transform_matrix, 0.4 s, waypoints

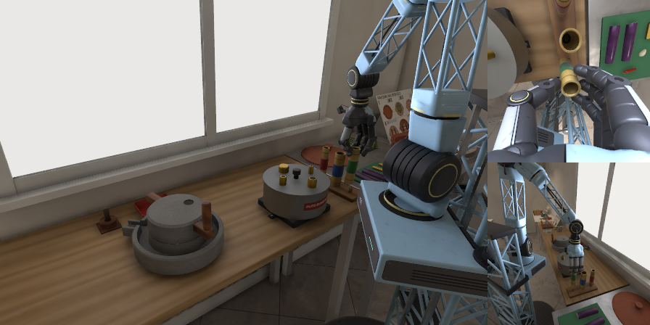R 167 -365 213, -8 -5 -100, -78 -62 9, 30, tips 0 -25 175, 30 17 177, 0 28 179, -30 17 177. Camera 362 797 657, 19 -89 -42, -98 -21 2
matrix: 0.622 -0.779 -0.075 0.167 -0.783 -0.620 -0.050 -0.365 -0.008 0.090 -0.996 0.213; gripper: 0.030; thumb: 0.000 -0.025 0.175; index: 0.030 0.017 0.177; middle: 0.000 0.028 0.179; ring: -0.030 0.017 0.177

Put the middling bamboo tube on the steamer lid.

matrix: 0.616 -0.784 -0.080 0.266 -0.788 -0.614 -0.048 -0.295 -0.011 0.093 -0.996 0.317; gripper: 0.015; thumb: 0.000 -0.017 0.173; index: 0.030 0.016 0.177; middle: 0.000 0.017 0.176
